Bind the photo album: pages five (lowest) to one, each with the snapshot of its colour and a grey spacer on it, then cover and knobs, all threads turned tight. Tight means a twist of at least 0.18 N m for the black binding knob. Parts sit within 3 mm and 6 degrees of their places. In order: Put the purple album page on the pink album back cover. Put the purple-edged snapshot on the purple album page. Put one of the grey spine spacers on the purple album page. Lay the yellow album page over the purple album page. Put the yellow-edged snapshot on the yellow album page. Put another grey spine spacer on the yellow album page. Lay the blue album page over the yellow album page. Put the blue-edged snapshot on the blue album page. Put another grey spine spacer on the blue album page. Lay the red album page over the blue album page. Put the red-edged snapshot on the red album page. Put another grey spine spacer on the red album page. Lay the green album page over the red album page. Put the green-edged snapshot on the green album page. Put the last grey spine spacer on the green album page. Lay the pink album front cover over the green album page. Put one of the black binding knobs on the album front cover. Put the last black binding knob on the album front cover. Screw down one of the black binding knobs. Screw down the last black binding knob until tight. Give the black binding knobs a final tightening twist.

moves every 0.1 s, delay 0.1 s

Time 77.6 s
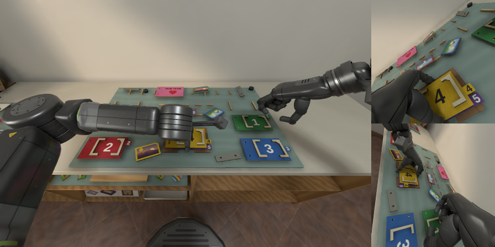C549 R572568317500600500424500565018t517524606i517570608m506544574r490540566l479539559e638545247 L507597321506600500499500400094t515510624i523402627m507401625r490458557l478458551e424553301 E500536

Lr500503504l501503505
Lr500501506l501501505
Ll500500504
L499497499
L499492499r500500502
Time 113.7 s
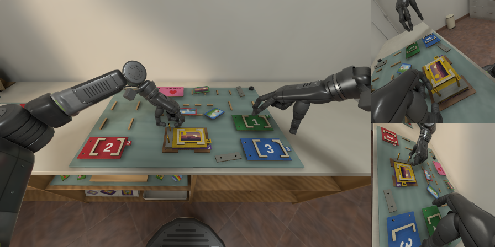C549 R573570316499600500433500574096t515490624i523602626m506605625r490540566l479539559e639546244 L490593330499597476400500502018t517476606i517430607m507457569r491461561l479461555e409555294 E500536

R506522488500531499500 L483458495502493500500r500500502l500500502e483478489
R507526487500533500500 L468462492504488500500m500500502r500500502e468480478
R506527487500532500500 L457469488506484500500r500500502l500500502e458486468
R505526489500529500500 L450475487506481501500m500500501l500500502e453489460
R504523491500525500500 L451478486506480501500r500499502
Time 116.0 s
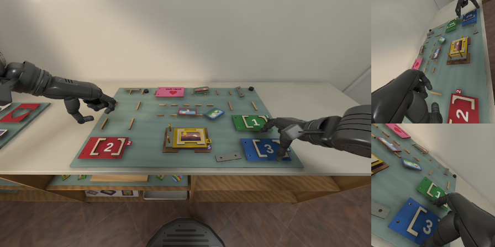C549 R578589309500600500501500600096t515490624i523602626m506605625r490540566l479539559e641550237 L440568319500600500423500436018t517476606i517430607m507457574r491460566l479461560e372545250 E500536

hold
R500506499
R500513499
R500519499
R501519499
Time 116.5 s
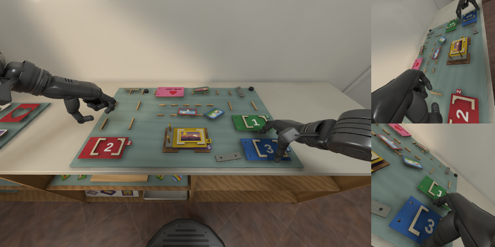C549 R578593309500600500501500600096t515490624i523602626m506605625r490540566l479539559e641550236 L440568319500600500423500436018t517476606i517430607m507457574r491460566l479461560e372545250 E500536

R500516499
R500512499
hold
hold
hold
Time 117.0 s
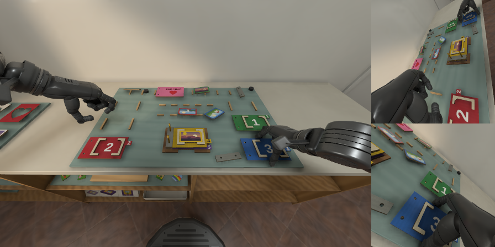C549 R578599309500600500501500600096t515490624i523602626m506605625r490540566l479539559e641551236 L440568319500600500423500436018t517476606i517430607m507457574r491460566l479461560e372545250 E500536

Rt500506501i501497500m500495500
Ri501497500
Ri500499499m500495500
Rt500499500i500506498m501495500
Rm501495500
Rm500495500
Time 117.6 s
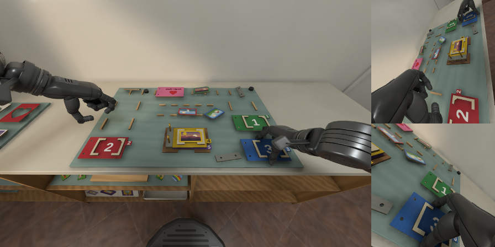C549 R578599309500600500501500600091t515492624i523599626m506597625r490540566l479539559e641551236 L440568319500600500423500436018t517476606i517430607m507457574r491460566l479461560e372545250 E500536

Rm500495500
Rt500502501i500503499m500499500
Rt500509502i500501500m500498500r500500499l500500499
Rt500515503i500498500m500495500r500500497l500500497
Rt500516503i500497501m500493500l501500497
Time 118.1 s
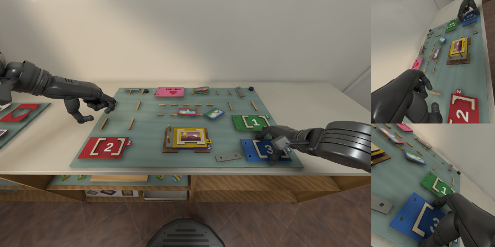C549 R578599309500600500501500600090t515492624i523599626m506595625r490540565l479539559e641551236 L440568319500600500423500436018t517476606i517430607m507457574r491460566l479461560e372545250 E500536

Rt500513503i500497501m500491500r500500497
Ri500497501m500490500r500500497l501501498
Ri500496501l500500498
Rr500500497l500500498
Rl500500498
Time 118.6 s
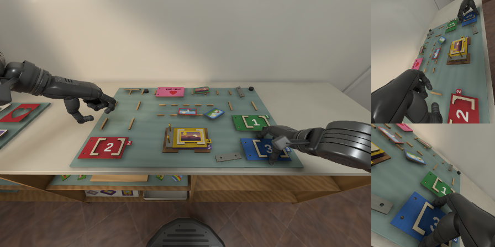C549 R578599309500600500501500600087t515495625i523598627m506596625r490540560l479539554e641551236 L440568319500600500423500436018t517476606i517430607m507457574r491460566l479461560e372545250 E500536

R500496499r500501497l500501498
R500492499
R498488501
R494487502r500501499l500501499
R484486506
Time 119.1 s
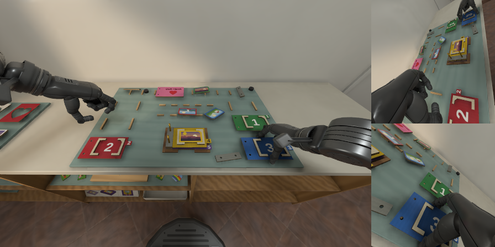C549 R577596309500600500501500600087t515495625i523598627m506596625r490541557l478540552e641551236 L440568319500600500423500436018t517476606i517430607m507457574r491460566l479461560e372545250 E500536

R472486508
R459483509t499512502r499501499l500501499e482490553
R450480508
R445479507
R442481507
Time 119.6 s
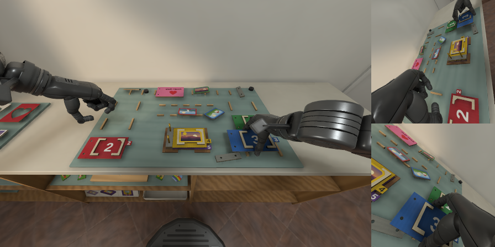C549 R558588313500600500501500600087t515495625i523598627m506596625r490542556l478542551e632547261 L440568319500600500423500436018t517476606i517430607m507457574r491460566l479461560e372545250 E500536

R442484507
R442487507e450485555
R441489507e446485550
R441491507501499500500e445486543
R442493507 L501499499
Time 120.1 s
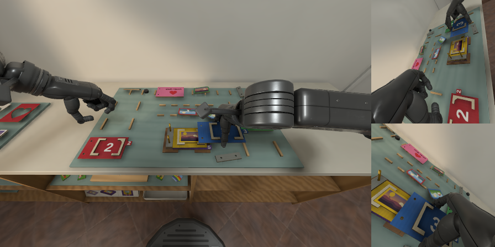C549 R530582317500600500501500600087t515495625i523598627m506596625r490542556l478542551e609540287 L440568319500600500423500436018t517476606i517430607m507457574r491460566l479461560e372545250 E500536

R444494507
R451496506500500500500
R461498505
R476503503
R488507501
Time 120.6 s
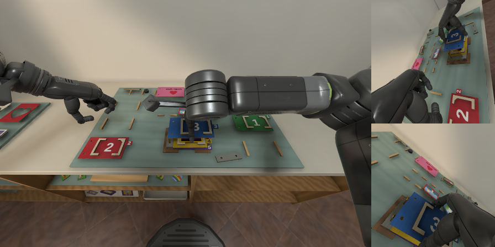C549 R508581320500600500500500600087t515495625i523598627m506596625r490542556l478542551e587538298 L440568319500600500423500436018t517476606i517430607m507457574r491460566l479461560e372545250 E500536

hold
R500502499
hold
hold
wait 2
R502499499
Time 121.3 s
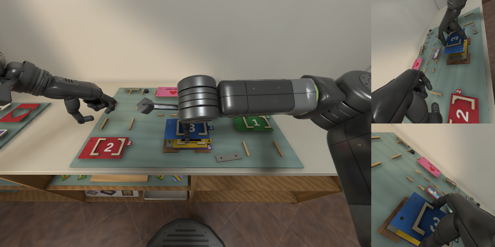C549 R507583321500600500500500600087t515495625i523598627m506596625r490542556l478542551e586539299 L440568319500600500423500437018t517476606i517430607m507457574r491460566l479461560e372545250 E500536

hold
hold
hold
R501500500500500501500
R500502500500499503500
R500503499
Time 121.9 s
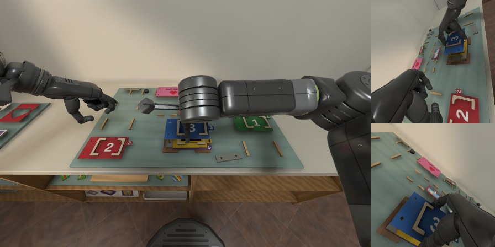C549 R507583321499600500500500600087t515495625i523598627m506596625r490542556l478542551e587540299 L440568319500600500423500436018t517476606i517430607m507457574r491460566l479461560e372545250 E500536

R501503499
R501502499e500499500
R501503499e500498500 Le500497499
R501503499
R501504499
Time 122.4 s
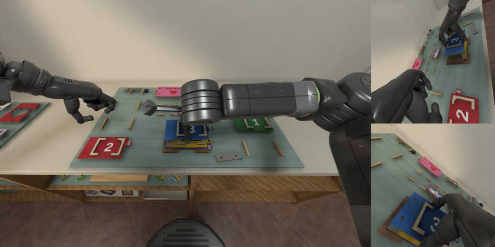C549 R507585321498600500499500600087t515495625i523598627m506596625r490542556l478542551e588540298 L440568318500600500423500437018t517476606i517430607m507457574r491460566l479461560e372545249 E500536

hold
hold
hold
R501500498
R501502498t500511502i499497501r500501500
R501505498
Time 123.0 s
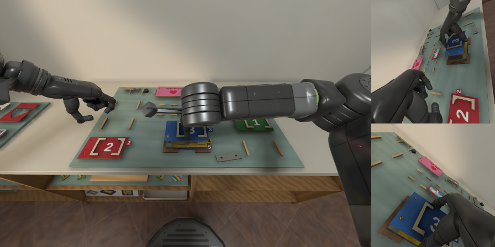C549 R507586320497600500499500600087t515495625i523598627m506596625r490542556l478542551e588540298 L440568318500600500423500436018t517476606i517430607m507457574r491460566l479461560e372544249 E500536

R501508499
R501506499
hold
hold
R501498500
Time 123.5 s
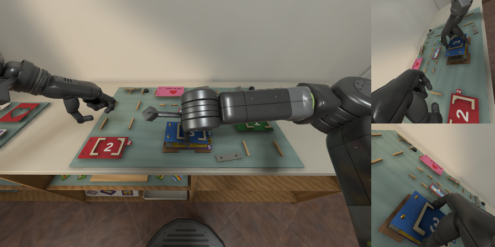C549 R507588320497600500500500600087t515495625i523598627m506595625r490543556l478542551e588542299 L440568318500600500423500436018t517476606i517430607m507457574r491460566l479461560e372544249 E500536

R501497500
R501497501
hold
hold
R502499499
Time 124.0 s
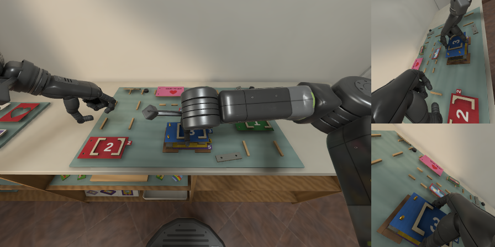C549 R507588321497600500499500600087t515494625i523597627m506595625r490543556l478542551e588542299 L440568318500600500423500436018t517476606i517430607m507457574r491460566l479461560e372544249 E500536

hold
R501500498
hold
R500500498
R500499499
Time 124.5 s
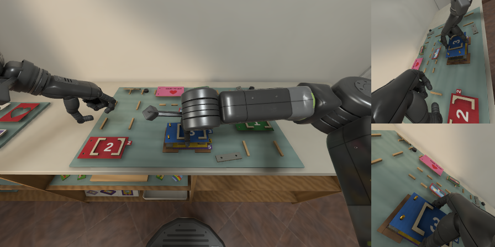C549 R507588321497600500500500600087t515494625i523597627m506595625r490543556l478542551e588542299 L440568318500600500423500436018t517476606i517430607m507457574r491460566l479461560e372544249 E500536

hold
R500499500t498512502i500499500m500491500
hold
hold
R501500499
hold
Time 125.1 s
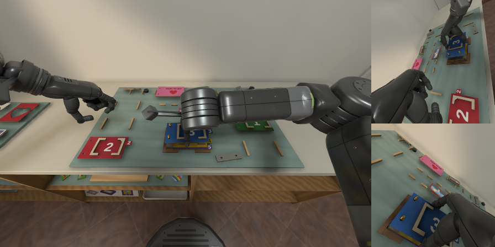C549 R506588321497600500500500600087t514494625i523597627m506595625r490543556l478542551e588542299 L440568318500600500423500436018t517476606i517430607m507457574r491460566l479461560e372544249 E500536

hold
hold
R501503499
R501508499t501512502m500492500
R501512499
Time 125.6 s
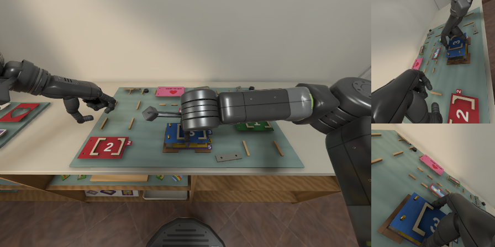C549 R507589321498600500500500600087t514494625i523597627m506595625r490543556l478542551e588542299 L440568318500600500423500436018t517476606i517430607m507457574r491460566l479461560e372544249 E500536

R501512499
R501510499
R501506499t500509502m500494500
R501503499t500503501m500498500
Rt500499500i500501500m500501500
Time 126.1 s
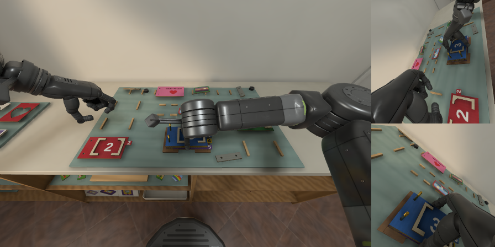C549 R507594321497600500499500600087t515493625i523597627m506595625r490543556l478542551e588546299 L440568318500600500423500436018t517476606i517430607m507457574r491460566l479461560e372544249 E500536

Ri500502500m500502500
Rt500499500m500502500
Rm500502500
hold
Ri500502500
hold
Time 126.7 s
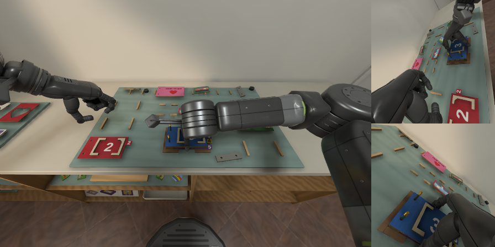C549 R507594321497600500499500600092t515491624i523597627m506598625r490543556l478542551e588546299 L440568318500600500423500436018t517476606i517430607m507457574r491460566l479461560e372544249 E500536

hold
Ri501504499m500506500r500498503l501498502
Rt500499500r500499503l500499503
Rr500498506l501498506
Ri500501500r500500504l500499503
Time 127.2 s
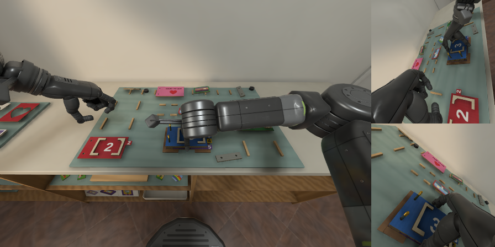C549 R507595321498600500499500600096t515490624i523602626m506603625r490542559l478541553e588546299 L440568318500600500423500436018t517476606i517430607m507457574r491460566l479461560e372544249 E500536

Ri500501500r500500502l501498503
Rr500500502l501499503
hold
Rr500500502
Rr500500502
hold
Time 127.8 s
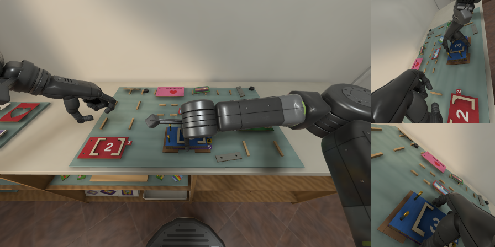C549 R507594321498600500499500600096t515490624i524603625m506604625r490541565l479539559e588546299 L440568318500600500423500436018t517476606i517430607m507457574r491460566l479461560e372544249 E500536

R501496499r500499501l500500501
R501492499r500499501
R501485499
R502479500
R506474504500497500500e508484495
R513470511499492501500
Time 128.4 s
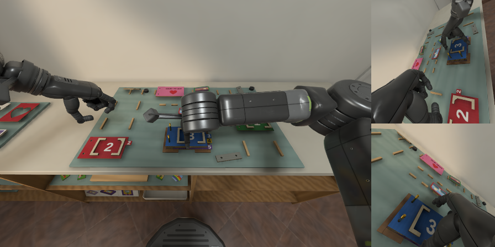C549 R507588321498600500498500600096t515490624i524603625m506604625r490540566l479539560e589542298 L440568318500600500423500436018t517476606i517430607m507457574r491460566l479461560e372544249 E500536

R518470517499489502500
R519473518499489502500
R516478516499491501500
R512483511499493501500
R507490506500495501500
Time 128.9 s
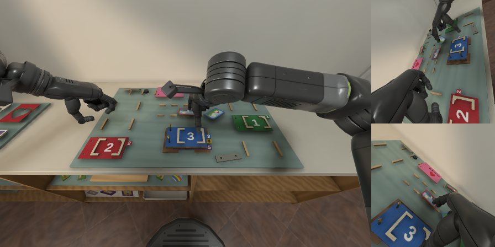C549 R514577329496600497483502598096t515490624i524603625m506604625r490540566l479539560e599539293 L440568319500600500423500437018t517476606i517430607m507457574r491460566l479461560e372544249 E500536

R504495502
hold
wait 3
Ri499501500m500493500
Rt500499499i496502499m499471494
Rt500498499i494502499m499449474
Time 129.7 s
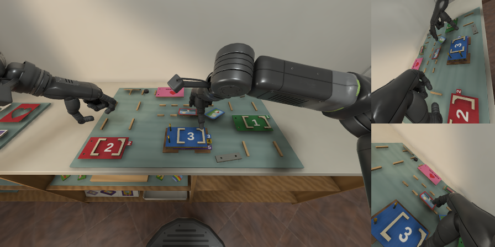C549 R515576330495600498481501598096t515490624i523604625m506602625r490540566l479539560e600539293 L440568319500600500423500436018t517476606i517430607m507457574r491460566l479461560e372544249 E500536

Ri494502499m500454458
Rt500498500i498503499m499473462
Ri498502499m500491478
Ri498501499m501498493
Ri498500500m501499495
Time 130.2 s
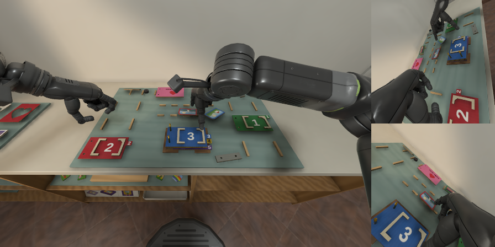C549 R515576330495600498481501598072t515487623i517605624m505544580r490540566l479539560e600539293 L440568319500600500423500436018t517476606i517430607m507457574r491460566l479461560e372544249 E500536

R501499500t500503501i499498501
R503500502499498500500t500508502i500493501m500500497
R507500505499496500500t500511501i500488501
R512501510499494500500t500512500i500487496
R516502514499491501500t500509498i500489491
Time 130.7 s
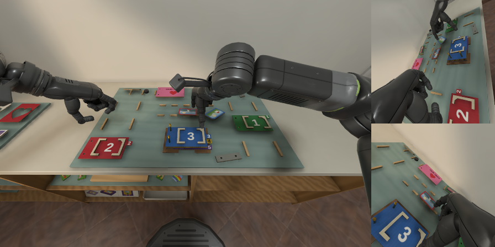C549 R517576331496600497477502597056t515498625i515593626m506544574r490540566l479539560e602541292 L440568319500600500423500436018t517476606i517430607m507457574r491460566l479461560e372544249 E500536

R520506520498488502500t500509493
R523509523498485502500t500506493i500496492
R526512526498484501500t500503494i500497494
R527515527498483501500t500504492
R527518528498483501500t500504498i500498500l500501499
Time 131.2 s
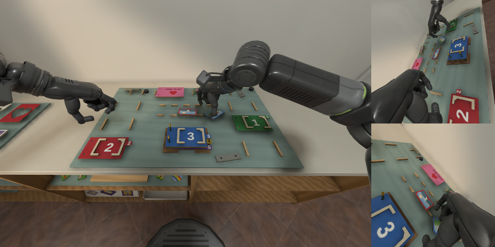C549 R527580342495600492456505590038t516509617i516581613m506544574r490540566l479539560e609547288 L440568319500600500423500437018t517476606i517430607m507457574r491460566l479461560e372544249 E500536

R526520526498484501500t499502497i499500500l500501500e505513497
R523520522499486501500t499501498
R519518518499489501500i500501499
R514513513499492501500t500500498
R509509509499494500500
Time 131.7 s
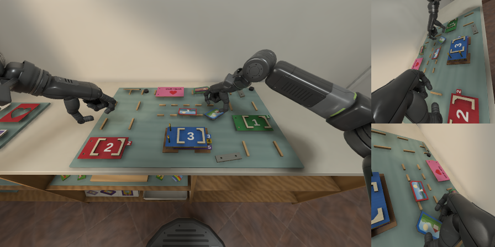C549 R537589353496599488437507577035t515513612i515581612m506544574r490540566l478539560e611553287 L440568319500600500423500436018t517476606i517430607m507457574r491460566l479461560e372544249 E500536

R505504504
hold
hold
R501506499500500499500
R501513500499500498500
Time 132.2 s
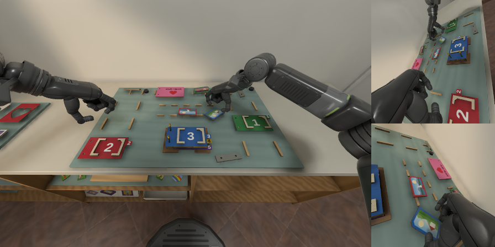C549 R539591355497599487434508575035t515513611i515581612m506544574r490540566l478540560e610554287 L440568319500600500423500436018t517476606i517430607m507457574r491460566l479461560e372544249 E500536

R500519500498500497500
R500519500
R500516499
R501511499
R501505499
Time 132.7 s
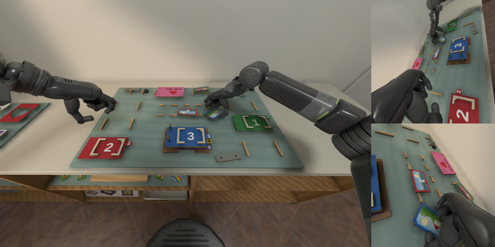C549 R539599355500599485434511574035t515513611i515581612m506544574r490540566l478540560e609557288 L440568319500600500423500436018t517476606i517430607m507457574r491460566l479461560e372544249 E500536

hold
hold
Rt501503497i501497496
Rt501505496i501495496
Ri501495497
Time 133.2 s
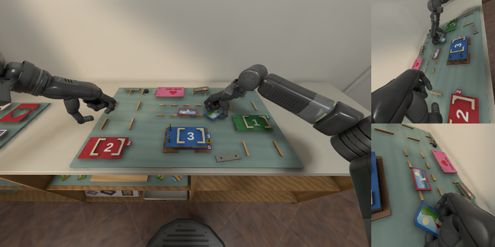C549 R539601355500599485434511574032t515514609i516579609m506544574r490540566l478540560e609558288 L440568319500600500423500436018t517476606i517430607m507457574r491460566l479461560e372544249 E500536

Rt500500499i499500500
Rt500502500i500497500m500500499r500500499l501500499
Rt500504500i501495500m500500497r500500497l501500497
Ri501495499
Rm500500497r500500497l500500497
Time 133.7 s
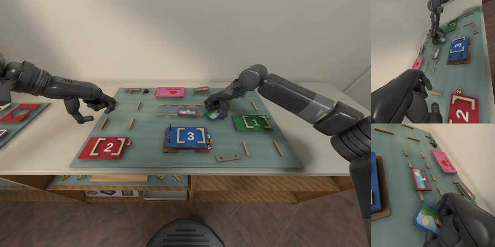C549 R539601355499599485434511574031t516515608i516578609m506544573r490540565l479540558e609558288 L440568319500600500423500436018t517476606i517430607m507457574r491460566l479461560e372544249 E500536

Rm500500497r500500497
Rt500505499i500497499m500500497r500500497l500500498
Rm500500497r500500497l500501498
hold
R500497499m500500497r500501498l500501498
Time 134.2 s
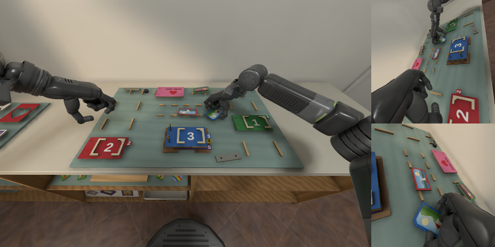C549 R539601355499599485434511574031t516515608i516578608m506544568r490540560l479540555e609558288 L440568319500600500423500436018t517476606i517430607m507457574r491460566l479461560e372544249 E500536

R500493499
R500488498500499500500
R501485498m500501499r500501499
R498485496500494500500
R495487493501486500500e496493504
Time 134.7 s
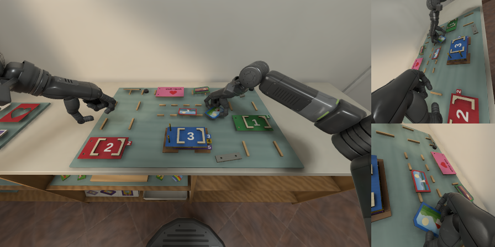C549 R539598355500599485433511574031t515515608i516578608m506544565r490541558l478541553e609556288 L440568319500600500423500436018t517476606i517430607m507457574r491460566l479461560e372544249 E500536

R490489488501477499500
R488490484501470499500
R485490481501465500500
R484491480501462500500
R484491479501461501500
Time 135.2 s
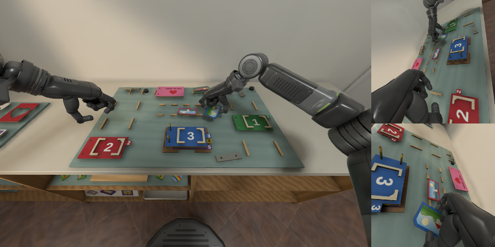C549 R534592348507599488408511538031t515515608i516578608m506545564r490541558l478541553e604555291 L440568318500600500423500436018t517476606i517430607m507457574r491460566l479461560e372544249 E500536

R484491479501461500500
R485492479501462501500e478497511
R484492479501462501500e477495511
R485494480501462501500
R485496479501461501500
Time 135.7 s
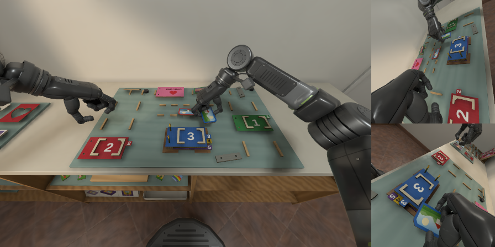C549 R527589340511599495402510482031t515515608i516578608m506545564r490541558l478541553e596555295 L440568319500600500423500437018t517476606i517430607m507457574r491460566l479461560e372544249 E500536

R486497480501462501500
R486498480501462501500
R486500480501462501500
R486500479500462501500e474492508
R485501479500461501500e476481506
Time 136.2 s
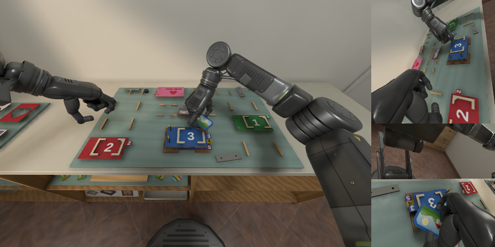C549 R519588331510599504432510427031t515515608i516578608m506545564r490541558l478541553e584555300 L440568318500600500423500436018t517476606i517430607m507457574r491460566l479461560e372544249 E500536

R486501480500462501500e478472504
R487501482500465501500e479473502
R490502484500470501500e481478502
R492504487500477501500e485487501
R495506492500485501500e490494501
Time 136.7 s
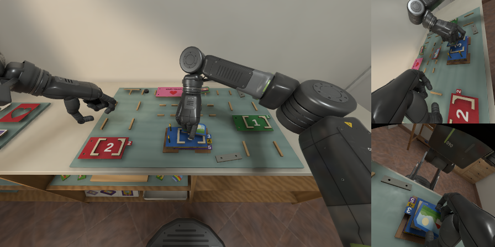C549 R512589322504600509489509401031t515515608i516578608m506545564r490541558l478541553e573543302 L440568318500600500423500436018t517476606i517430607m507457574r491460566l479461560e372544249 E500536

R498505495499492501500e494497500
hold
hold
hold
R500500499500501499500
